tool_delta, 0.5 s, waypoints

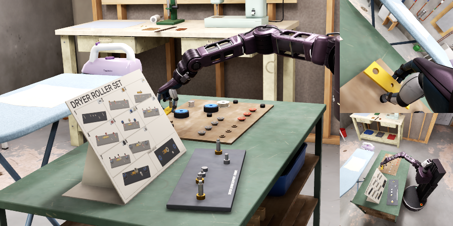R -32 528 1934, 0 100 1, -94 0 33, 27, tips 13 19 104, 19 59 105, 5 59 105, -8 34 50, -18 34 45. Base. Camera 609, -1 27 96, 100 5 0

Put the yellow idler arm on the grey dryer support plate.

R595419460501501470485t501522493i499488497m500490497r500501498l500501498 B500500500
